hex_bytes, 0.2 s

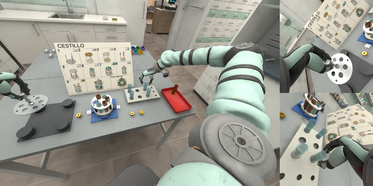R 79 416 505, 0 100 0, -99 0 14, 35, tips 13 15 104, 20 63 106, 5 63 105. L -396 294 240, 0 100 0, 13 0 -99, 11, tips 13 -26 104, 20 -50 106, 5 -50 105. Base. Camera 496, 7 71 70, 100 -9 0

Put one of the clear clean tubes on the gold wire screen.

82C7FB802800800800B027FE8438008007B07F48017C9801800800800800800800FFF800800800800800800800800800800800800
